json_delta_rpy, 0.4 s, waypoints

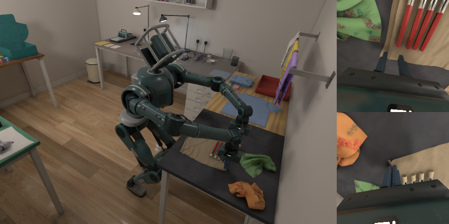R 599 -157 782, 4 3 -100, -100 0 -4, 2. L 586 46 813, 0 0 -100, -100 1 0, 30. Base. Camera 635 -940 1592, -38 73 -57, 86 50 6

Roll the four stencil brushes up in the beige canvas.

{"right": {"position": {"x": 0.0, "y": -0.1, "z": -0.1}, "grip": 0.00}, "left": {"position": {"x": 7.7, "y": 15.8, "z": -12.5}, "rotation": {"roll": 0.0, "pitch": 0.0, "yaw": 0.2}}, "base": {"forward": -0.3, "left": -0.4, "turn_left": 0.0}}
